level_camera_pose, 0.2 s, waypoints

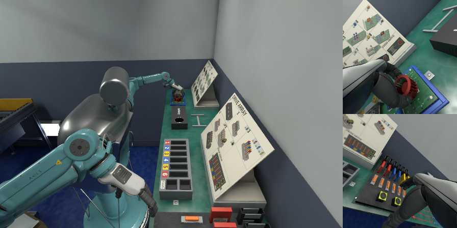R -114 460 287, 0 100 0, 93 0 -38, 96, tips 15 -12 123, 21 106 124, 4 106 125. L 43 652 1362, 2 100 3, -100 2 3, 50, tips 15 -12 124, 24 -77 126, 6 -76 125. Base. Camera 701, -1 52 86, 100 3 0
R471615322500600500593500462096t500500500i500500500m500500500 L511663590502600503400502503050t500500500i500500500m500500500 B500500500

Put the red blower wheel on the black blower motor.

L511662590502600503400502503051t500501500i500499500m500499500
